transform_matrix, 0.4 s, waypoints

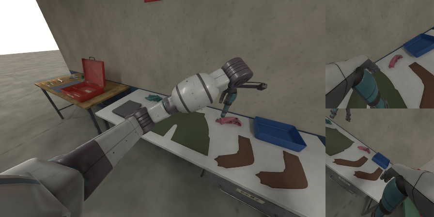R 450 -528 1121, 1 0 -100, 100 0 1, 119, tips 21 -14 152, 30 130 154, 6 130 155. L 784 -50 1155, 1 0 -100, -100 0 -1, 119, tips 22 14 152, 30 -130 154, 6 -130 154. Base. Head 26 34. Camera 176 38 1496, 74 36 -57, 43 -90 0
right matrix: 0.001 1.000 0.010 0.450 1.000 -0.001 0.004 -0.528 0.004 0.010 -1.000 1.121; gripper: 0.119; thumb: 0.021 -0.014 0.152; index: 0.030 0.130 0.154; middle: 0.006 0.130 0.155
left matrix: -0.001 -1.000 0.012 0.784 -1.000 0.001 0.002 -0.050 -0.002 -0.012 -1.000 1.155; gripper: 0.119; thumb: 0.022 0.014 0.152; index: 0.030 -0.130 0.154; middle: 0.006 -0.130 0.154
base: 0.000 0.000 0.000
head: 0.449 0.601

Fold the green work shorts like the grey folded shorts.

right matrix: 0.000 1.000 0.001 0.450 1.000 0.000 0.000 -0.528 0.000 0.001 -1.000 1.125
left matrix: 0.001 -1.000 0.000 0.784 -1.000 -0.001 0.000 -0.050 0.000 0.000 -1.000 1.155
